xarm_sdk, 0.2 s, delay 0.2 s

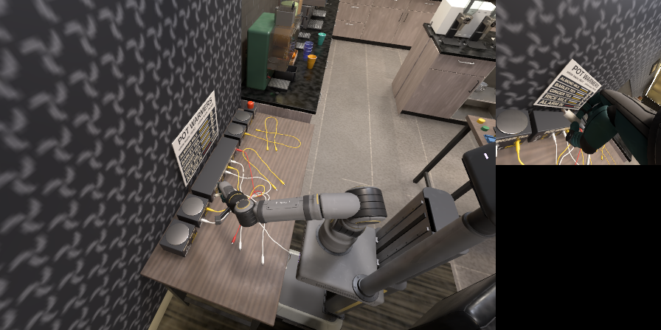R 525 57 1130, 34 -24 -91, 58 -71 40, 1, tips 15 29 90, 15 47 92, 6 38 52. Base. Camera 303 478 1850, 18 -62 -76, -95 -31 3
arm.set_servo_cartesian([524.9, 56.7, 1130.2, 156.1, -5.9, 41.8])
arm.set_gripper_position(11)
arm.move_thumb(15.2, 28.6, 90.5)
arm.move_index(15.5, 46.7, 91.6)
arm.move_middle(5.8, 37.9, 52.3)
base.move(0.0, 0.0, 0.0)

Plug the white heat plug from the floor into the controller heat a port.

arm.set_servo_cartesian([510.1, 139.5, 1226.4, 139.3, -4.3, 70.5])
arm.set_gripper_position(0)
arm.move_thumb(16.5, 44.4, 81.8)
arm.move_index(19.5, 30.7, 78.6)
